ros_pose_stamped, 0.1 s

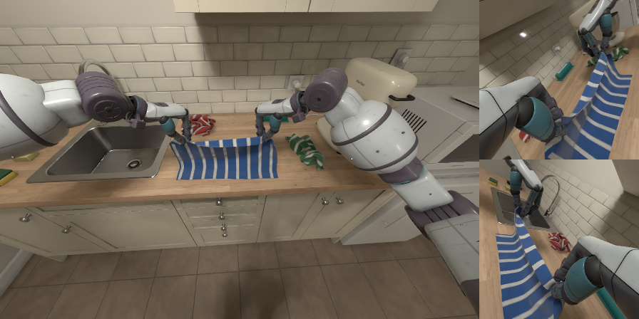R 673 -135 1091, 12 11 -99, 74 65 17, 0, tips 22 43 154, 30 63 155, 5 61 154. L 675 151 1095, 14 -12 -98, -74 64 -18, 0, tips 21 -47 154, 29 -65 156, 6 -65 155. Base. Head -5 45. Camera 196 -7 1447, 70 -6 -71, -9 -100 0
right_pose: {position: {x: 0.6729, y: -0.1348, z: 1.0907}, orientation: {x: 0.410, y: 0.908, z: 0.078, w: 0.033}}
right_gripper: {position: 0.0000}
right_thumb: {thumb_x: 0.0217, thumb_y: 0.0434, thumb_z: 0.1540}
right_index: {index_x: 0.0298, index_y: 0.0629, index_z: 0.1550}
right_middle: {middle_x: 0.0053, middle_y: 0.0609, middle_z: 0.1543}
left_pose: {position: {x: 0.6755, y: 0.1508, z: 1.0952}, orientation: {x: -0.415, y: 0.905, z: -0.083, w: 0.038}}
left_gripper: {position: 0.0000}
left_thumb: {thumb_x: 0.0209, thumb_y: -0.0468, thumb_z: 0.1543}
left_index: {index_x: 0.0295, index_y: -0.0649, index_z: 0.1555}
left_middle: {middle_x: 0.0061, middle_y: -0.0648, middle_z: 0.1550}
base: {forward: 0.0000, left: 0.0000, turn_left: 0.000}
head: {pan: -0.086, tilt: 0.785}

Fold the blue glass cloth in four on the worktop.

right_pose: {position: {x: 0.6798, y: -0.1347, z: 1.1199}, orientation: {x: 0.413, y: 0.904, z: 0.105, w: 0.047}}
right_thumb: {thumb_x: 0.0225, thumb_y: 0.0591, thumb_z: 0.1493}
right_index: {index_x: 0.0291, index_y: 0.0529, index_z: 0.1513}
right_middle: {middle_x: 0.0058, middle_y: 0.0572, middle_z: 0.1525}
left_pose: {position: {x: 0.6824, y: 0.1505, z: 1.1244}, orientation: {x: -0.417, y: 0.901, z: -0.111, w: 0.052}}
left_thumb: {thumb_x: 0.0224, thumb_y: -0.0632, thumb_z: 0.1489}
left_index: {index_x: 0.0289, index_y: -0.0525, index_z: 0.1509}
left_middle: {middle_x: 0.0064, middle_y: -0.0598, middle_z: 0.1529}
base: {forward: 0.0001, left: 0.0000, turn_left: 0.000}
